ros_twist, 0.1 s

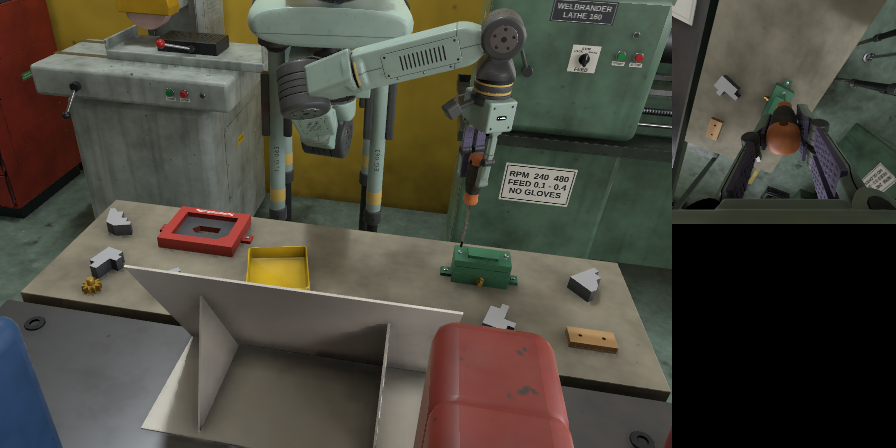R 610 275 1136, 0 0 -100, -95 -30 0, 31. Base. Camera 1521 4 1594, -84 2 -54, 0 100 3

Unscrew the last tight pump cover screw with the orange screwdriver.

twist: {linear: {x: 0.000, y: -0.001, z: -0.037}, angular: {x: 0.00, y: 0.00, z: -0.04}}
gripper: {position: 0.022}
cmd_vel: {linear: {x: 0.000, y: 0.000}, angular: {z: 0.00}}
